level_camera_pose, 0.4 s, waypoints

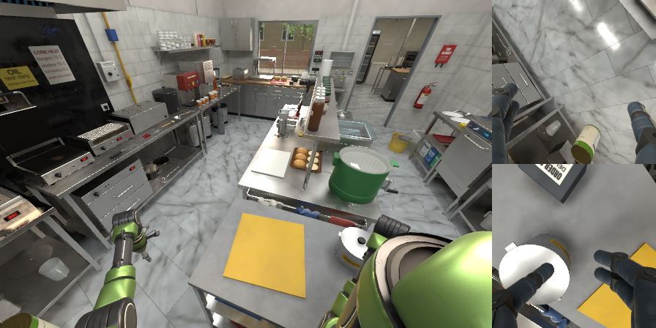R 507 711 356, 0 100 0, -87 0 -49, 48, tips 0 -33 145, 12 32 147, -12 32 146. L -473 807 465, -19 88 44, 34 48 -81, 126, tips 0 75 145, 12 -74 147, -12 -74 147. Base. Camera 1816, 0 59 81, 100 0 0
R627678339500600500413500451048t500500500i500500500m500500500 L382702366481588544534548419126t500500500i500500500m500500500 B500500500

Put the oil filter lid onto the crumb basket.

done
